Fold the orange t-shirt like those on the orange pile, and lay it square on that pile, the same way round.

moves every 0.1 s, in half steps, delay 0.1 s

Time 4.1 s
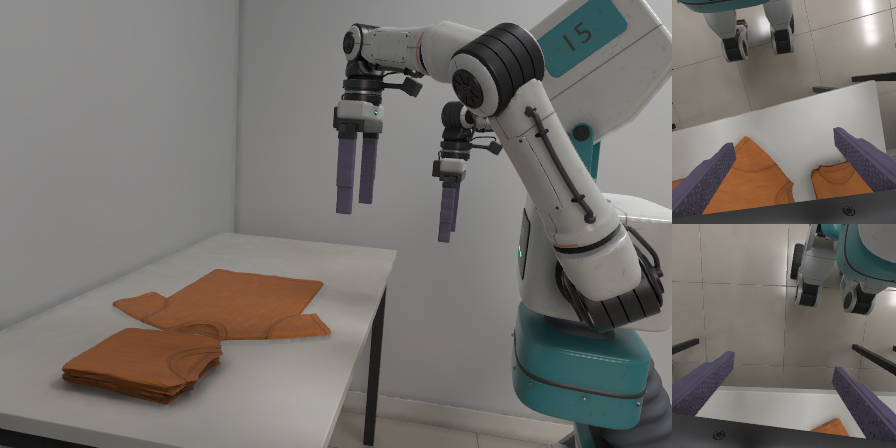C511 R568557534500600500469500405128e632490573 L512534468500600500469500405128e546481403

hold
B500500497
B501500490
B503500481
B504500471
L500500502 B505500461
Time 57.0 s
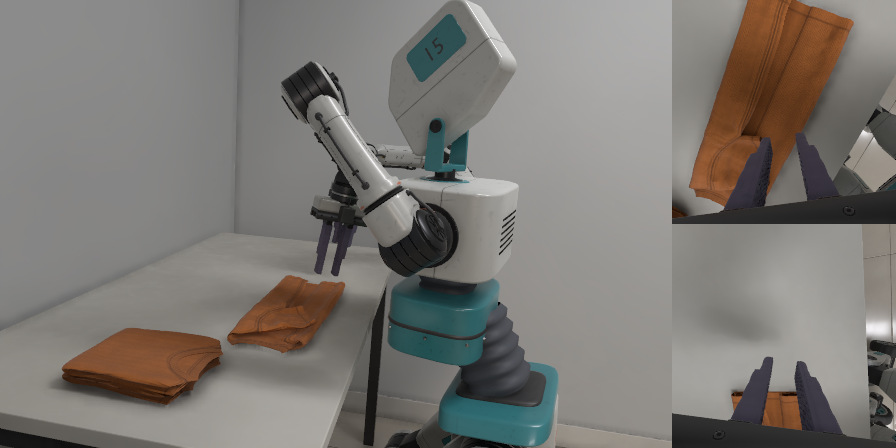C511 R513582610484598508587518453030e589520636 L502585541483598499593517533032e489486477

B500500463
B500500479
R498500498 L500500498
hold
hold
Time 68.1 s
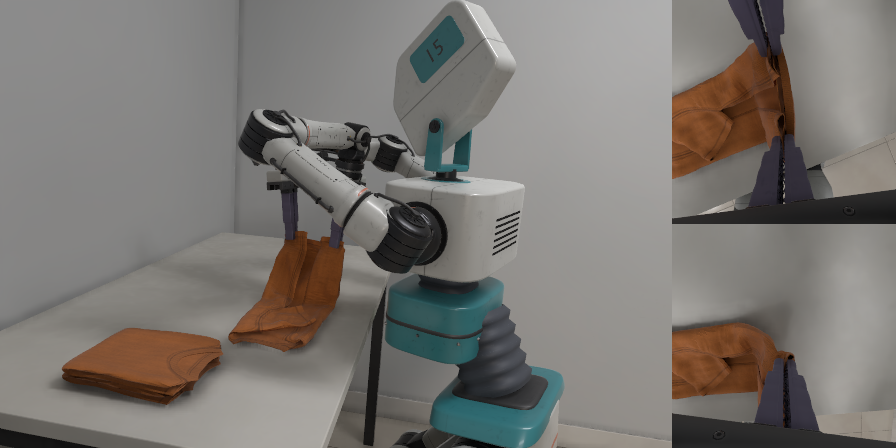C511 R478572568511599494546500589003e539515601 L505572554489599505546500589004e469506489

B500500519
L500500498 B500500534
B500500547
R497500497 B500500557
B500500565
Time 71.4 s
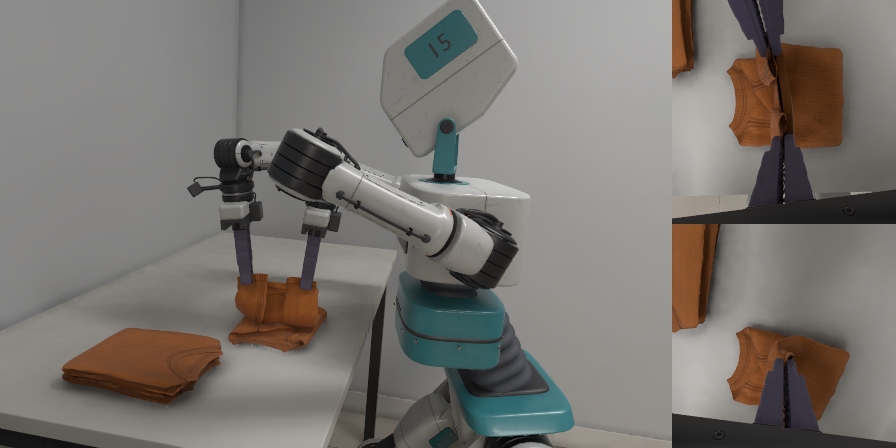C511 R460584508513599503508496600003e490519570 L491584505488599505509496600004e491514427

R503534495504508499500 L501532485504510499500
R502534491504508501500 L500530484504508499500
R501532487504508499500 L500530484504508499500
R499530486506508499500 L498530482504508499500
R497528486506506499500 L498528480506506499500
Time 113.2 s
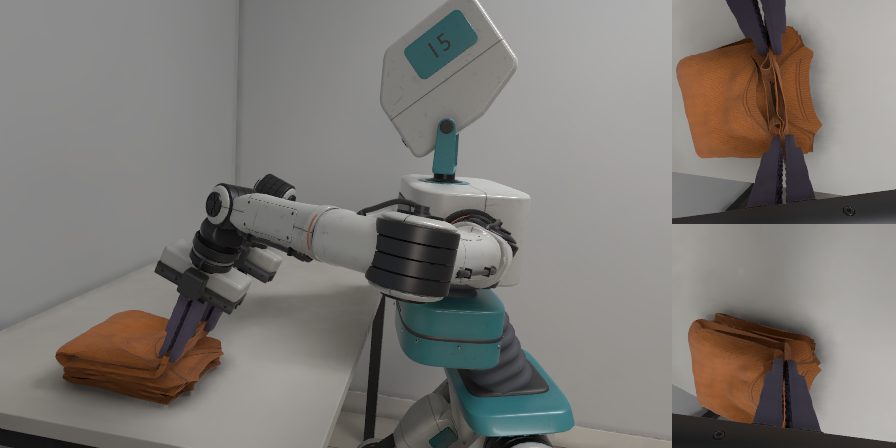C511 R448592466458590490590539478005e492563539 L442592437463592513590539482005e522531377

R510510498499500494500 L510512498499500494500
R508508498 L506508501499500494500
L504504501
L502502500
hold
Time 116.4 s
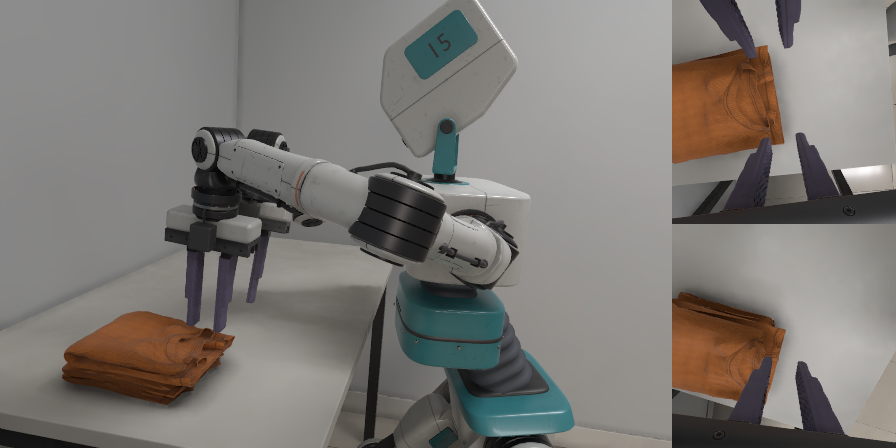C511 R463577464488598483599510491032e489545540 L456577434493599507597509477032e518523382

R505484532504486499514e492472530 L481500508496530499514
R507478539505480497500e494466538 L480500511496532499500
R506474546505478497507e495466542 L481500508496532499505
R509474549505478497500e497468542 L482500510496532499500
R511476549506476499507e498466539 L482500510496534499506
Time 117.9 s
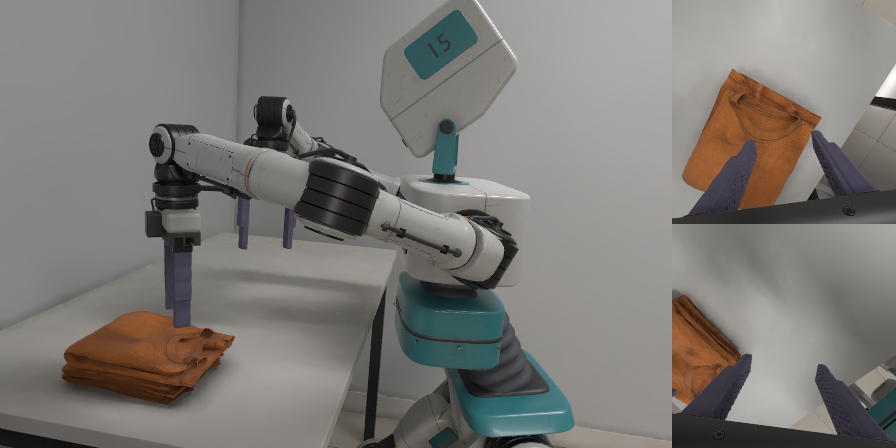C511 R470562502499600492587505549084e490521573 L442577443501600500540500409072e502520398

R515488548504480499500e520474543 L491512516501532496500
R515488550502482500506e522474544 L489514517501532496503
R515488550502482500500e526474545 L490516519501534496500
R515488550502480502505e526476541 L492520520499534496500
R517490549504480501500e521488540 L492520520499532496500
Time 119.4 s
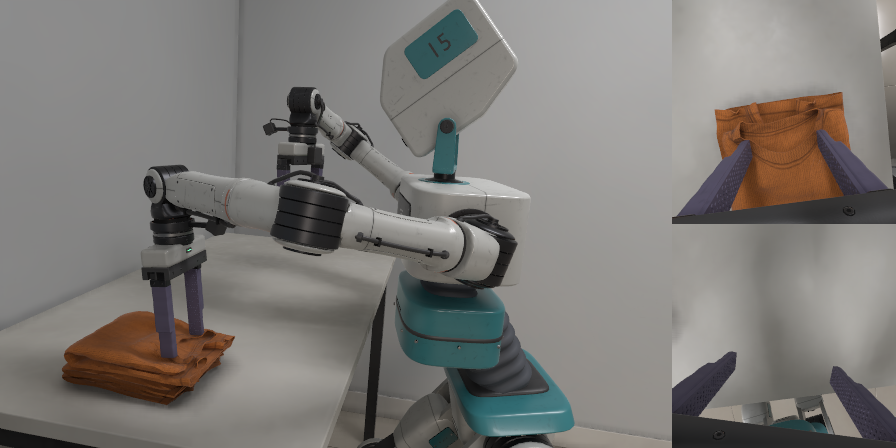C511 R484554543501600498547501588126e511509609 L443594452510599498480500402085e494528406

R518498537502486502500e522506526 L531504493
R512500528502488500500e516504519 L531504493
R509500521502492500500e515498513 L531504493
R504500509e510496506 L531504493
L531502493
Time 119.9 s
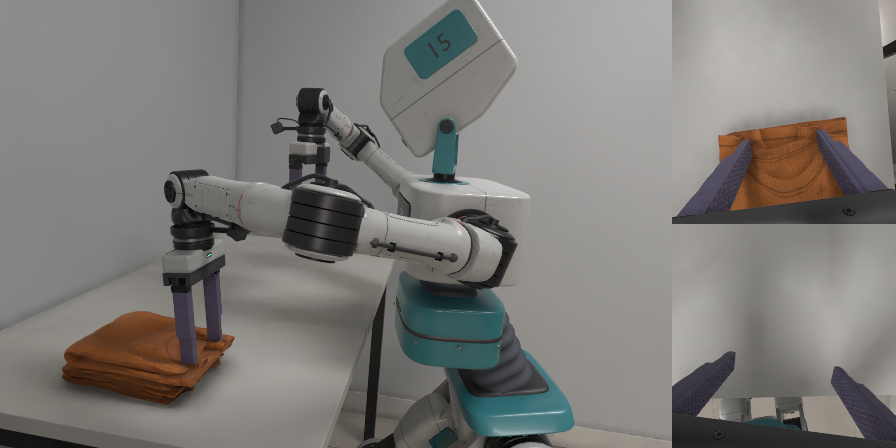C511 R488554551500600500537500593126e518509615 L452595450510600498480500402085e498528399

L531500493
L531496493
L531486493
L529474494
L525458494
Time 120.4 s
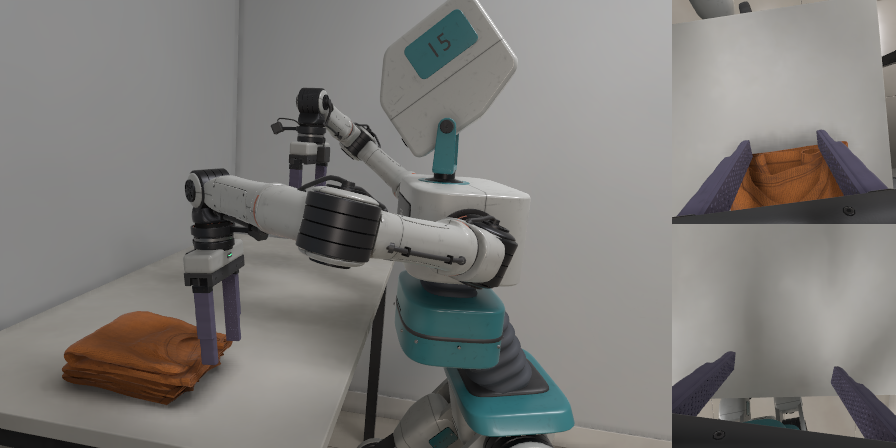C511 R487554551500600500537500593126e518509615 L460593448510600498480500402085e503528393

L523444495
L520436496
L518434498
L512442499
L508454498e505478505
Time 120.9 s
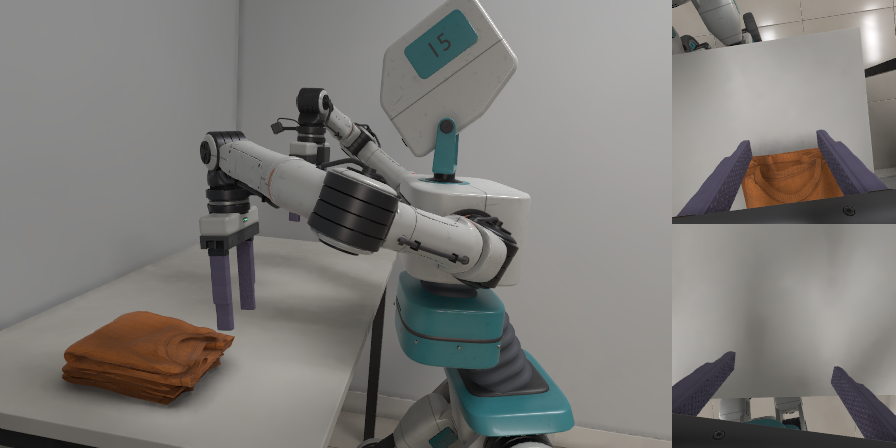C511 R487554551500600500537500593126e518509615 L466577447509600498480500402085e507523391

L504474499e505484503
hold
L500500500
hold
L500500500500500500503
L500492500500500502500
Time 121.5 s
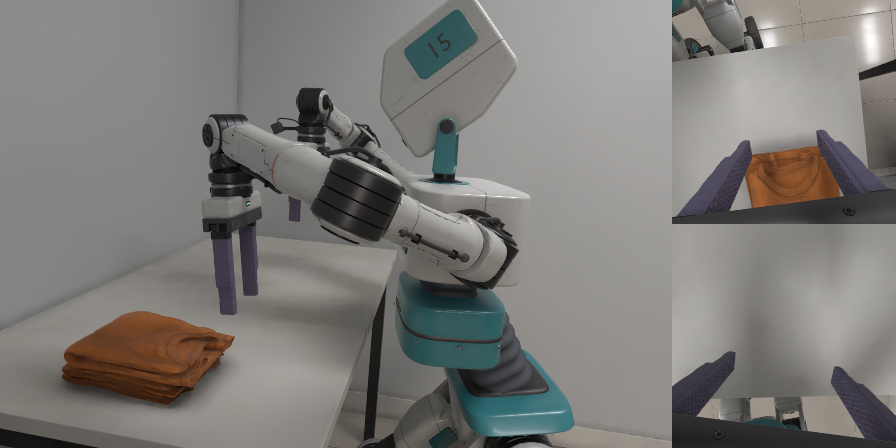C511 R487554551500600500537500593126e518509615 L467572447510599498480500402085e508520392

L502482498501500504510
L503470497502500508500
L503460497503500512508
L503456497503500514500
L503456497503500512507
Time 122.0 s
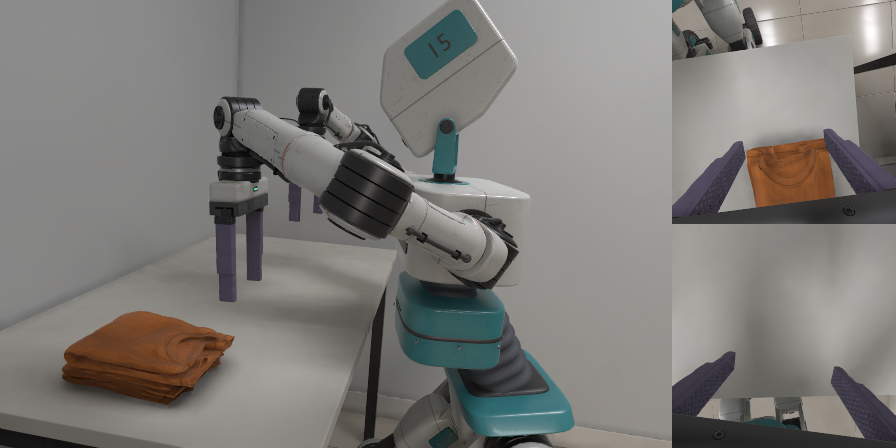C511 R487554551500600500537500593126e518509615 L467565446503600499480500402103e510518390

L504456499503500512500
L506456499503500512507
L505454497503500512500e519482494
L503456495503500512508e519482494
L503456497503500512500
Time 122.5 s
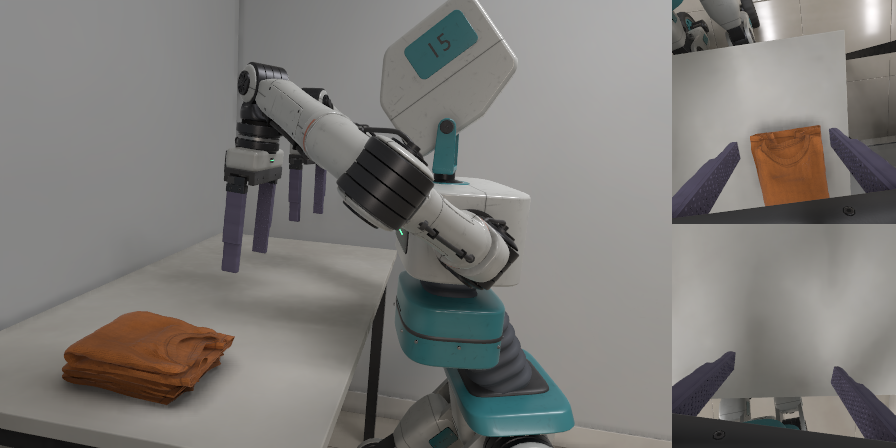C511 R487554551500600500537500593126e518509615 L469553445491600502480500402125e515514388

L504458499503500512503
L504466499502500508500
L503478497501500506500
L502488498
L500496500
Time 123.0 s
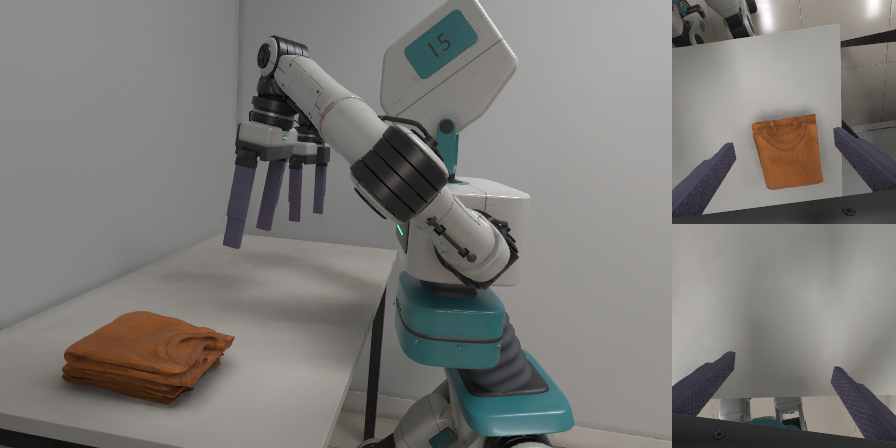C511 R487554551500600500537500593126e518509615 L470544445483598504480500402128e518512387

hold
hold
hold
hold
hold
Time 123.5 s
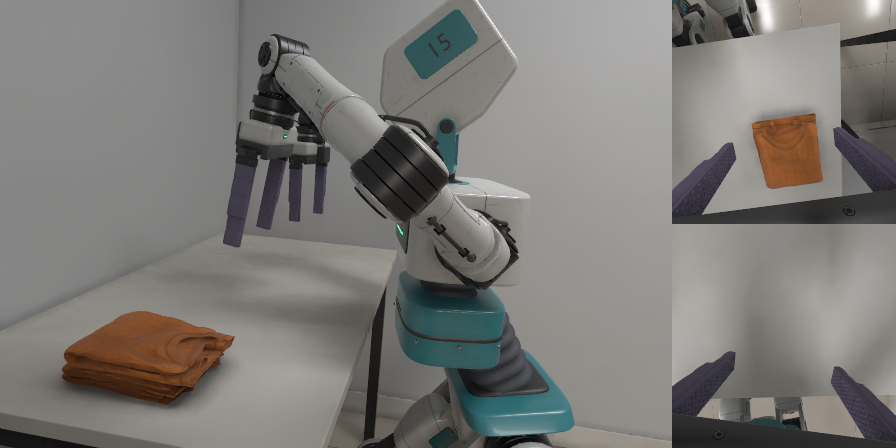C511 R487554551500600500537500593126e518509615 L469544445483598504480500402128e518511387

hold
hold
hold
hold
hold
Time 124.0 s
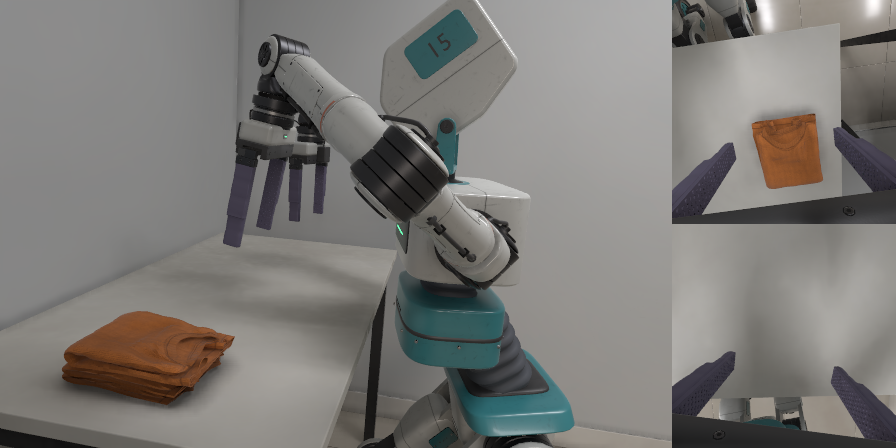C511 R487554551500600500537500593126e518509615 L469544445483598504480500402128e518511387

done
